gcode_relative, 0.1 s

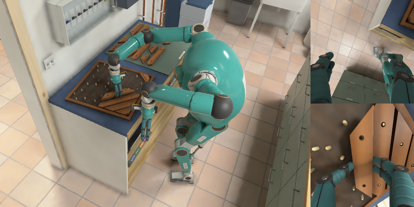R 534 32 48, -5 9 -99, -52 85 10, 38, tips 0 -26 145, 12 29 146, -12 29 146. L 301 415 224, 0 -1 -100, 0 -100 1, 126, tips 0 75 145, 12 -74 147, -12 -74 147. Base. Camera 238 1226 1209, 3 -70 -71, -99 -10 6

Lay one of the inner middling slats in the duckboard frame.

T1 G91 G1 X0.1 Y-0.1 Z-2.1 A0.0 B0.0 C0.0 S23.9
